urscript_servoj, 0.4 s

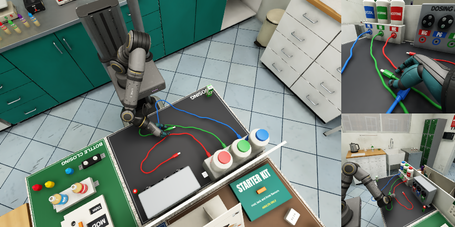R joints 139 -36 121 129 -71 -67 101, 466 63 12, -1 66 -75, 100 4 2, 14, tips 13 21 105, 13 58 106, 6 36 62. Torso joints 534. Base. Camera 814 -18 899, -43 14 -89, 43 90 -6
servoj([2.4251, -0.6220, 2.1134, 2.2441, -1.2357, -1.1709, 1.7654])
rq_move(212)
set_thumb([0.013, 0.021, 0.105])
set_index([0.013, 0.058, 0.106])
set_middle([0.006, 0.036, 0.062])
set_torso([0.534])
set_base([0.000, 0.000, 0.0000])

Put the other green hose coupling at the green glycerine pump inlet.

servoj([2.2200, -0.5174, 2.0428, 2.3522, -1.1010, -0.9138, 1.7777])
rq_move(209)
set_thumb([0.012, 0.020, 0.105])
set_index([0.012, 0.058, 0.106])
set_middle([0.005, 0.036, 0.062])
set_base([0.000, 0.000, 0.0001])
